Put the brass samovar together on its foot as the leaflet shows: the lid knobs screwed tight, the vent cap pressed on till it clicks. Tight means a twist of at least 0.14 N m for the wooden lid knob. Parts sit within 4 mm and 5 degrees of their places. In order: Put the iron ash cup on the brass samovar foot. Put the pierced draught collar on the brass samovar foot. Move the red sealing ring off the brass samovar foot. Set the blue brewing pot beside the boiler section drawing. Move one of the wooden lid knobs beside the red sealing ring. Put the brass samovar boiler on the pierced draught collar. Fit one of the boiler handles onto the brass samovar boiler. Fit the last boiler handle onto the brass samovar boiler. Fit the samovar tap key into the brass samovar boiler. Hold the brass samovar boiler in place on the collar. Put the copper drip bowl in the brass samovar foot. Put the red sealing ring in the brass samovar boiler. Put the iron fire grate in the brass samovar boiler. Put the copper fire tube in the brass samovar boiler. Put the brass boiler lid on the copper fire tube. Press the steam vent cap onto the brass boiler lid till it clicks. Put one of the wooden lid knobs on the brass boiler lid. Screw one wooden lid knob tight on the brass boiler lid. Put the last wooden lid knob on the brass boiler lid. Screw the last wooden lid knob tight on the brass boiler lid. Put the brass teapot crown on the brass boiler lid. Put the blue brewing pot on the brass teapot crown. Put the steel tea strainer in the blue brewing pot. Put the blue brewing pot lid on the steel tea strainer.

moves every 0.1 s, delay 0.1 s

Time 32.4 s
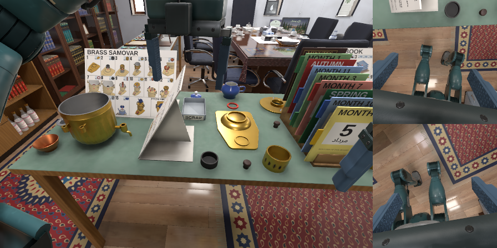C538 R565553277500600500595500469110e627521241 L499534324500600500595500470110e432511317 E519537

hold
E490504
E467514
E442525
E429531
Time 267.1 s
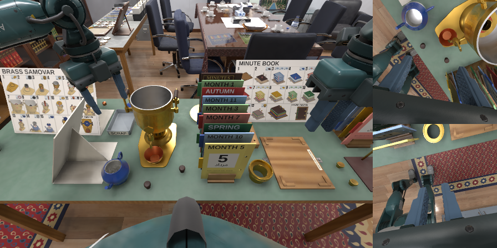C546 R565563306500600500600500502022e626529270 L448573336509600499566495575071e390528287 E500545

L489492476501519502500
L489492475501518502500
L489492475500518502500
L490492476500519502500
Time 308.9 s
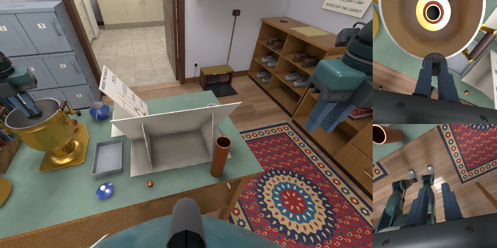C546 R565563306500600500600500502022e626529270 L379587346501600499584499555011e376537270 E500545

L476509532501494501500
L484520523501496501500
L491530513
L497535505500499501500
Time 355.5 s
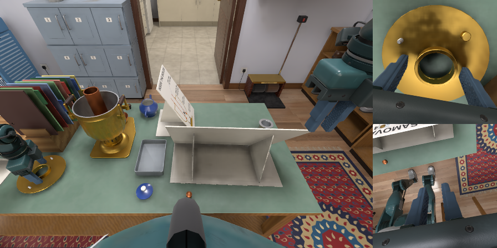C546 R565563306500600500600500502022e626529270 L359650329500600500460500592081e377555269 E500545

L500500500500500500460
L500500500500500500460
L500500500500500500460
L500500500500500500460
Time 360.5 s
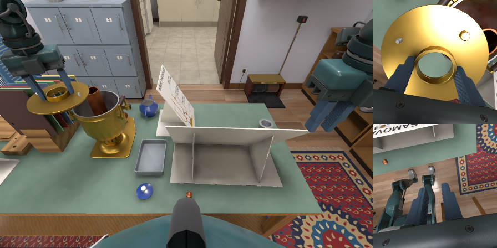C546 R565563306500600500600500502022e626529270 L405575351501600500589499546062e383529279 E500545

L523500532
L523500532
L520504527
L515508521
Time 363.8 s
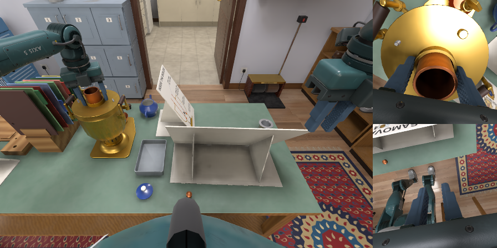C546 R565563306500600500600500502022e626529270 L417595369501600500589499545061e401536296 E500545

hold
L500503500500500500515
L500503500500500500512
hold
hold
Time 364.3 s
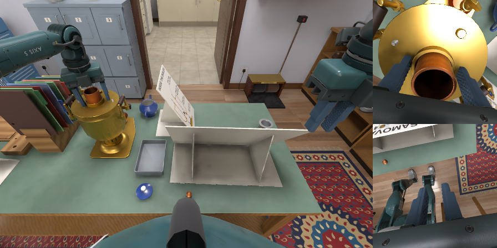C546 R565563306500600500600500502022e626529270 L417595369501600500589499545073e400536296 E500545

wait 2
L499501500500500500460
L499501500500500500460
L500501500500500500460
L500501500500500500490
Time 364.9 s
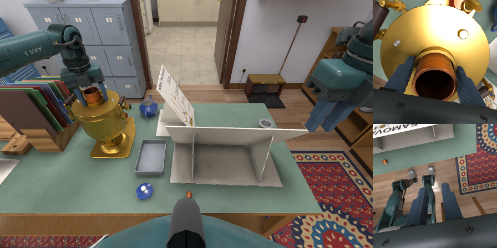C546 R565563306500600500600500502022e626529270 L417595369501600500589500545061e401536296 E500545

L500500500500500500490
L500498500500500500490
hold
L500498500500502500500
L500498500500503500500
L501498500500503500500
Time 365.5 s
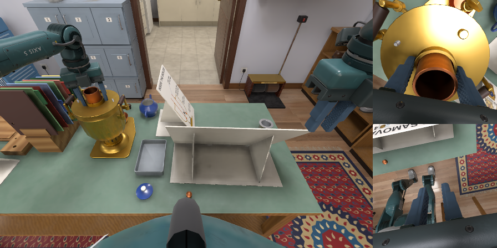C546 R565563306500600500600500502022e626529270 L417595369501600500590500544061e400536296 E500545

hold
L500499500500501500500
L500500500500500500515
L500500500500500500513
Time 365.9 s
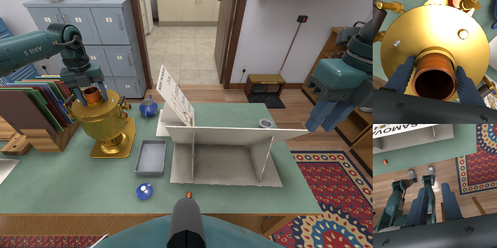C546 R565563306500600500600500502022e626529270 L417595369501600500591500541063e401536296 E500545

hold
hold
hold
hold
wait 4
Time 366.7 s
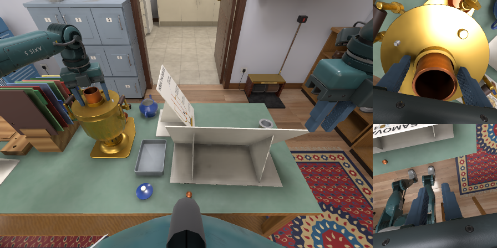C546 R565563306500600500600500502022e626529270 L417595369501600500591500541074e401536296 E500545

L500494500
L500486500
L500474500
L502467497500499500503
L512469488499495499500
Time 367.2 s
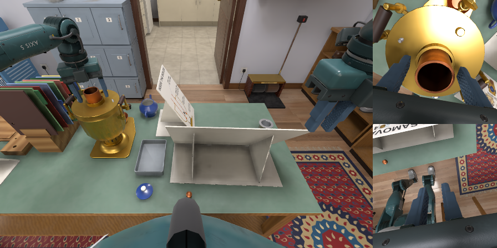C546 R565563306500600500600500502022e626529270 L417589369501600500591500541074e401534296 E500545

L523477477499491498493
L531490468498487497500
L536501464498485497495
L539507462498484497500
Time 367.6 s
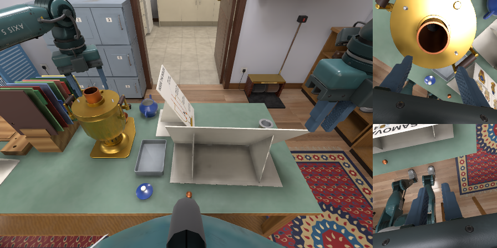C546 R565563306500600500600500502022e626529270 L425579361503600499585498552069e396529292 E500545

L540508461498484497497e489498490
L540508460497484496500
L539507461497484496497
L540507461498484496500
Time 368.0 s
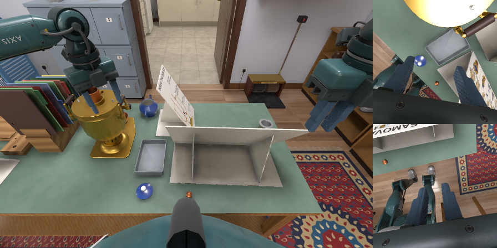C546 R565563306500600500600500502022e626529270 L444582342508600497569497572060e391529288 E500545

L540507461498484496497
L540507461497484496500
L540507461497484496497
L540507461497485496500e509497507
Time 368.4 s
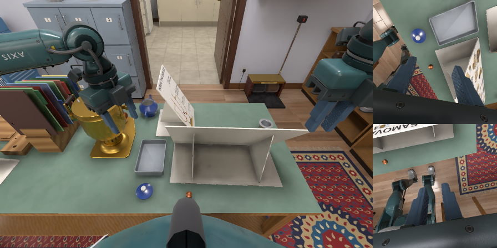C546 R565563306500600500600500502022e626529270 L459585328513599497552496585057e391529288 E500545

L539507462497485496497
L539506462498484497500
L539506461498484497500
L540506461498484496500
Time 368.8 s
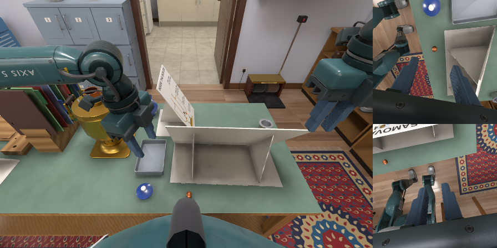C546 R565563306500600500600500502022e626529270 L476588312518598498531497595051e395528291 E500545

L539507463497484496495
L536506465497485497500e530495517
L532505468498487497500
L524503476499490498500
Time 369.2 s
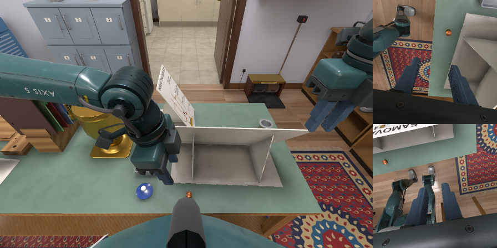C546 R565563306500600500600500502022e626529270 L493591297522597499509499600046e407527299 E500545

L515502485499494498500
L507501494499497499500
hold
hold
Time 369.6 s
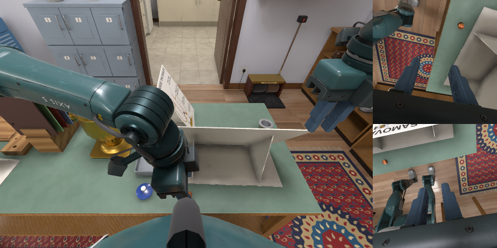C546 R565563306500600500600500502022e626529270 L500592289524597501498500600046e414526302 E500545

L500501500
R500504500e500505500 L500505500e500504500
R500512500e500512500 L499512500e499511499
R500520500e500520500 L499519500e499519499
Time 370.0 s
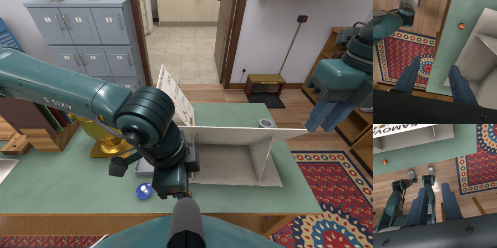C545 R565563306500600500600500502022e626529270 L500592289524597500498500600046e414526303 E500545

R500525500e500524500 L500525500e500524500
R500529500e501526499 L500529500e500527501
R500527500e501525499 L500527500e500526501
R500523500e500522500 L500523500e500523500
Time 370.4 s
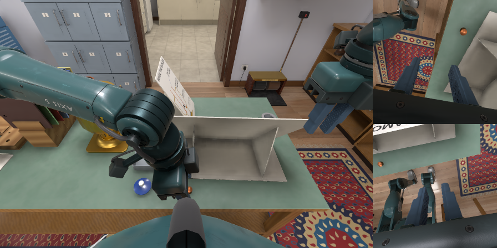C546 R565564306500600500600500502022e626528270 L500593289524597500498500600046e414526302 E500545

R500522500e500522500 L500521500e500521500
R500520500e500521500 L500520500e500520500
R500514500e499518501 L500514500e499517499
hold
